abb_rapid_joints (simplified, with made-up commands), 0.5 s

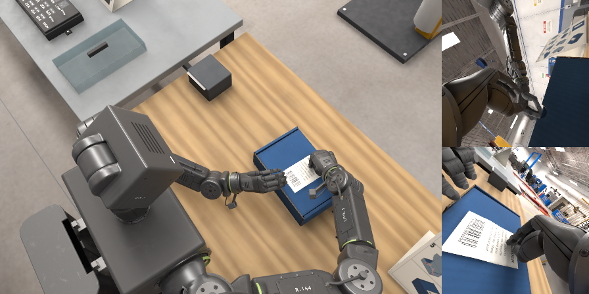R joints 71 29 -101 77 -65 24 132, 553 -13 892, 7 20 -98, 31 93 21, 0, tips 12 39 98, 21 41 105, 3 39 103, -10 42 102, -23 44 92. L joints 2 28 -56 102 55 34 -77, 431 -3 926, 95 -21 -23, -5 63 -77, 18, tips 13 -24 104, 18 -55 105, 3 -55 105, -10 -55 102, -23 -57 92. Torso joints 801. Base. Camera 89 -294 2034, 21 39 -90, 84 -54 -4
T_ROB_R: MoveAbsJ [71.2,29.0,-101.3,76.9,-64.7,23.6,131.6], v10, fine, tool0;
T_ROB_R: g_MoveTo 0.0;
T_ROB_R: Set_thumb [12.0,39.3,97.6];
T_ROB_R: Set_index [20.8,41.4,105.4];
T_ROB_R: Set_middle [3.0,38.5,103.2];
T_ROB_R: Set_ring [-10.2,41.8,102.0];
T_ROB_R: Set_little [-23.1,43.9,91.6];
T_ROB_L: MoveAbsJ [2.2,27.9,-56.1,101.7,55.1,33.8,-76.9], v10, fine, tool0;
T_ROB_L: g_MoveTo 17.5;
T_ROB_L: Set_thumb [12.9,-24.4,104.1];
T_ROB_L: Set_index [17.8,-54.5,105.3];
T_ROB_L: Set_middle [3.2,-54.6,105.4];
T_ROB_L: Set_ring [-10.4,-54.8,102.3];
T_ROB_L: Set_little [-23.0,-56.7,91.7];
Set_torso [801.1];
Set_base [0.0,0.0,0.0];

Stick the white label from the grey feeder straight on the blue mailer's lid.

T_ROB_R: MoveAbsJ [70.7,28.8,-101.1,76.2,-64.5,24.0,131.0], v10, fine, tool0;
T_ROB_R: Set_thumb [8.0,34.8,98.8];
T_ROB_R: Set_index [21.5,43.6,106.1];
T_ROB_R: Set_middle [3.0,40.5,105.2];
T_ROB_R: Set_ring [-10.2,42.7,102.1];
T_ROB_R: Set_little [-23.3,44.2,91.6];
T_ROB_L: MoveAbsJ [-10.6,38.5,-52.8,119.7,57.2,34.3,-84.1], v200, fine, tool0;
T_ROB_L: Set_thumb [12.7,-24.5,104.1];
T_ROB_L: Set_index [17.9,-55.2,105.3];
T_ROB_L: Set_middle [3.2,-55.4,105.3];
T_ROB_L: Set_ring [-10.4,-54.7,101.7];
T_ROB_L: Set_little [-23.3,-56.8,91.3];
Set_torso [800.0];
Set_base [-0.1,0.0,0.0];
